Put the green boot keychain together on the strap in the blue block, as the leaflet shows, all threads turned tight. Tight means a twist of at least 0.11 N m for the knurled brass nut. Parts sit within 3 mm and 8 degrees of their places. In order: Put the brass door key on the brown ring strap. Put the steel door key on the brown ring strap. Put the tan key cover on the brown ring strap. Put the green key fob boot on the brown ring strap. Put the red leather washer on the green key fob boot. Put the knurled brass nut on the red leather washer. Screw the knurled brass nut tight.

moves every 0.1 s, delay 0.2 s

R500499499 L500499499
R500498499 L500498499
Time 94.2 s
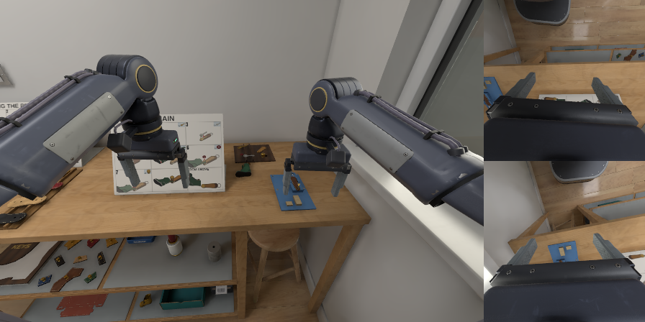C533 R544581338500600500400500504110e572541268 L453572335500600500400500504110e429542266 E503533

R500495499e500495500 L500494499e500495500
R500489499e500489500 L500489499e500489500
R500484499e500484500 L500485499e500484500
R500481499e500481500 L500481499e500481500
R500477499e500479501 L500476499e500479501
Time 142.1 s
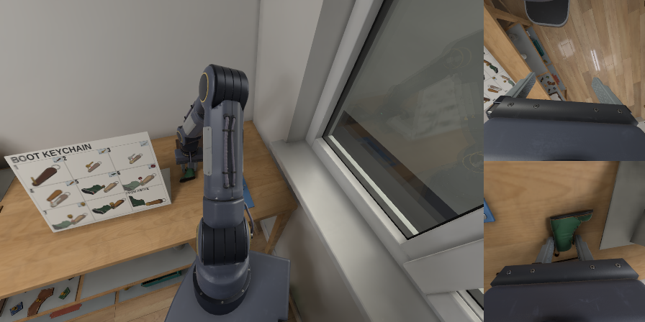C551 R440673377479598501408480467041e491555344 L388566201500600500479500402110e452535165 E423551

R501499499500500500494
hold
R501499499500500500494
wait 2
R502492499
R505483498
R511471496500501499500
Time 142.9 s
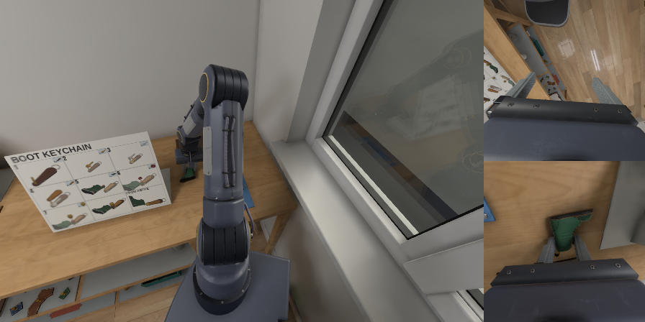C551 R441673377479598501408481467036e491555344 L388566201500600500479500402110e452535165 E423551

R519463493500502497500
R533469483500503495500
R546482472499503494500
R551493468499503495500
R552498467499502495500
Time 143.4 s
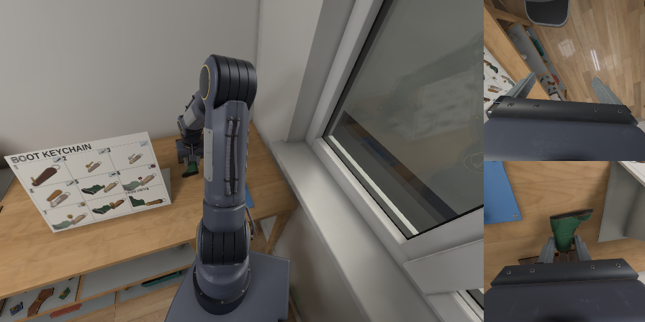C551 R450659373483599502406485470036e495545331 L388566201500600500479500402110e452535165 E423551

R553500466499502495500
R552500466499503494500
R551499467499503494500
R547500470499503495500
R536506478499502496500
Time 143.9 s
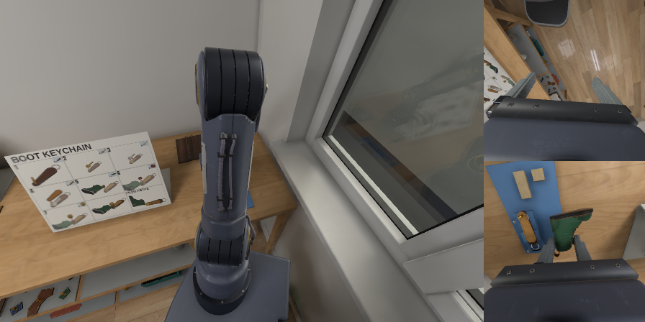C551 R478658356493600501403493475036e497535312 L388566201500600500479500402110e451535165 E423551

R524511485499501497500
R514514492500501497500
R506513497
R502507499
R501502499
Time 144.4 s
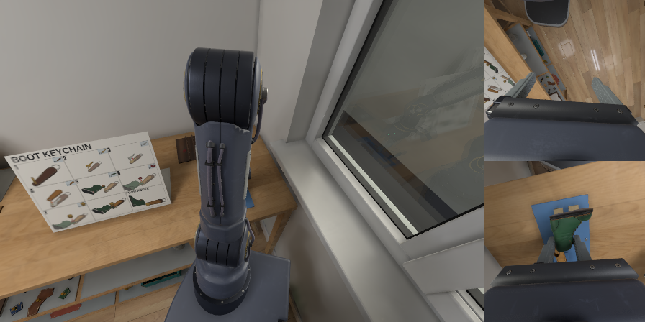C551 R494662345500600500402500478036e496534309 L388566201500600500479500402110e451535165 E423551

hold
hold
R500502500
R500504500499500501500
R500506500
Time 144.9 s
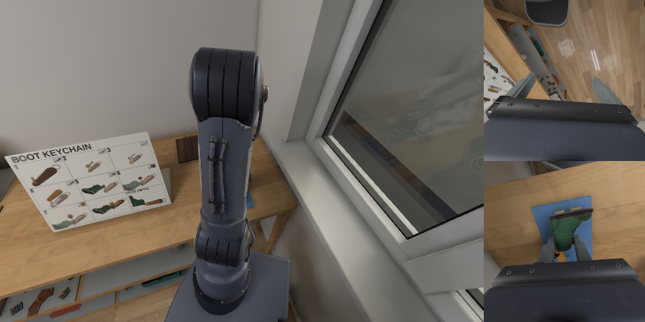C551 R495664345500600500402500478036e496535311 L388566201500600500479500402110e451535165 E423551

R501508499
R501510499
R500510500
R500506500
hold
